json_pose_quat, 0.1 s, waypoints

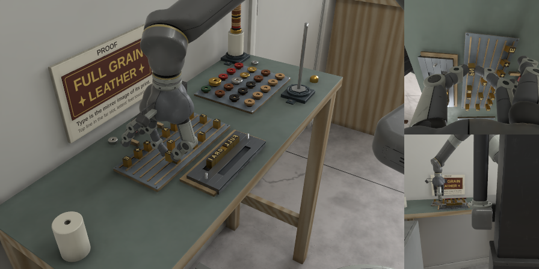R 470 475 66, 6 2 -100, 95 32 6, 11, tips 0 -18 175, 30 105 171, 0 16 177, -30 105 171. Base. Camera -170 885 631, 64 -51 -57, -64 -77 -3
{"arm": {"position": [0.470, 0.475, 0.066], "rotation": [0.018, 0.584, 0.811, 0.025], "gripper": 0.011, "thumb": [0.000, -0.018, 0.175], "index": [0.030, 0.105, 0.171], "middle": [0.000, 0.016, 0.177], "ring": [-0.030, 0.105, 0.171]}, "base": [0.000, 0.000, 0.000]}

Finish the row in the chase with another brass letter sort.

{"arm": {"position": [0.411, 0.420, 0.071], "rotation": [0.057, 0.601, 0.793, 0.079], "gripper": 0.000, "thumb": [0.000, -0.010, 0.172], "index": [0.030, 0.094, 0.176], "middle": [0.000, 0.003, 0.172], "ring": [-0.030, 0.097, 0.176]}}
